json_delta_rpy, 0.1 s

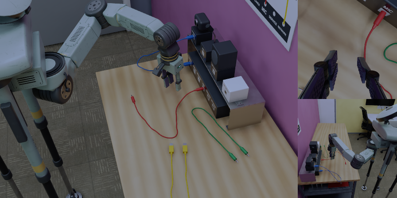R 666 -13 81, 10 6 -99, 54 -84 0, 36. Base. Camera 388 -1043 1081, 12 69 -71, 97 -23 -6

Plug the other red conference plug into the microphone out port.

{"arm": {"position": {"x": -25.6, "y": 3.3, "z": -1.9}, "rotation": {"roll": -0.2, "pitch": 0.0, "yaw": 9.5}, "grip": 0.34}}
